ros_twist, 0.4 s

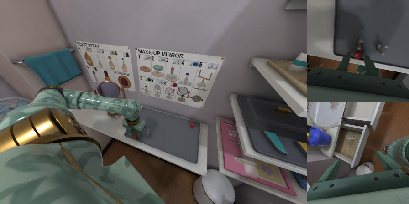R 261 -271 953, -4 -54 -84, -75 57 -33, 110. L 277 344 936, 0 0 -100, 34 -94 1, 42. Base. Head 42 41. Camera 106 57 1456, 56 51 -65, 67 -74 0

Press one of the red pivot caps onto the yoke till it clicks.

right_twist: {linear: {x: 0.000, y: 0.000, z: 0.000}, angular: {x: 0.00, y: 0.00, z: 0.00}}
right_gripper: {position: 0.110}
left_twist: {linear: {x: 0.001, y: -0.001, z: -0.031}, angular: {x: 0.01, y: -0.01, z: 0.00}}
left_gripper: {position: 0.042}
cmd_vel: {linear: {x: 0.000, y: 0.000}, angular: {z: 0.000}}
head: {pan: 0.00, tilt: 0.00}
